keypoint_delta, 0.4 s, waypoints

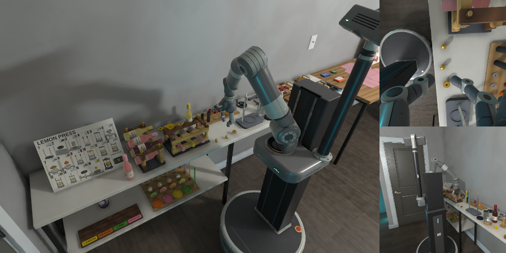R 223 947 1255, -2 100 3, -42 -3 91, 33, tips 0 -29 176, 30 125 157, 0 27 178, -30 124 157. Base. Camera 1906, -1 62 79, 100 1 0

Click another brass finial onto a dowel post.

R518584515504499507499499494t500501500i500500500m500500500r500499501
